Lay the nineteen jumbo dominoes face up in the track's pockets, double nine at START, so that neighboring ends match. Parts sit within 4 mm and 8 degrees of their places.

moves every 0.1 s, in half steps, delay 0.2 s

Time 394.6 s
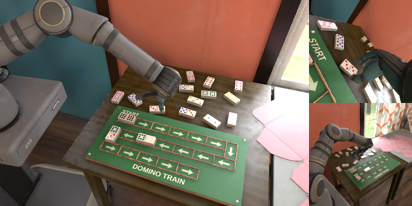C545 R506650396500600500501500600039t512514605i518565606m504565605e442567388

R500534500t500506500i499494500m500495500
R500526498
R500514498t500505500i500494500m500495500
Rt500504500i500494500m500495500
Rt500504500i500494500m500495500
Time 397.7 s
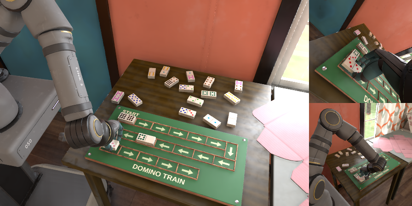C545 R469648353500600500533500594023t513521605i518556606m504557605e436548377

R502518500
R502516500
R500512500
R500508500t500514497
R500504498
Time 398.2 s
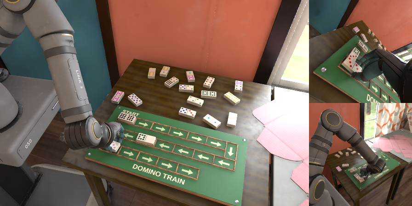C545 R470651353500600500539500592023t514520605i518556606m504557605e436549377

hold
hold
hold
R500500500t501511497i500493498m500497499
R500502500t500504499i500498499m500499499
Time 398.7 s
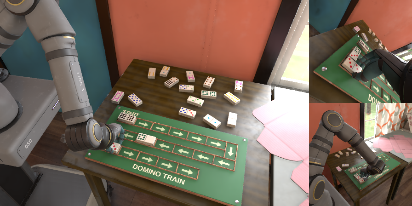C545 R470652353500600500539500592023t513520605i518556606m504557605e437550376

Rt500499500i500501500m500501500
R500498498t500499500i500501500m500501500
R500492498t500498500i500502500m500502500
R502484500t500498500i500502500m500503500
R508472504t500495500i500507500m500506500
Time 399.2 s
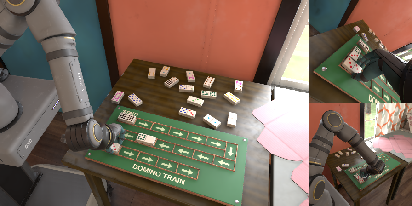C545 R470652353500600500539500592026t512518605i518557606m504558605e437550376

R518464510t500495500i500508500m500506500
R544466526m500505500
R572474545500502500500i500503500e494504526
R600484565
R615492575
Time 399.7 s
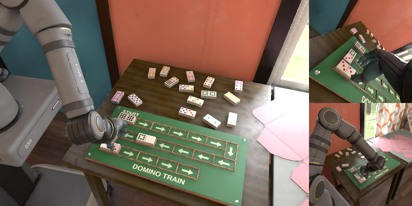C545 R473647355500600500539500592039t512513605i518565606m504564605e434547377

R623498581
R625500583500502498500
R627500583t500501500
R627500583
R625504579502502498500
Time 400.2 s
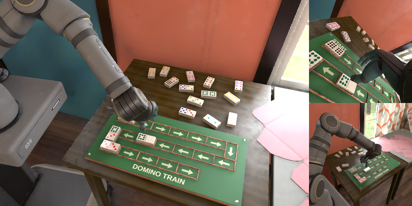C545 R498645371499600500540501592040t512513605i518566606m504565605e438554383

R617510577502502498500
R596520563
R570528547
R540526524
R520520508
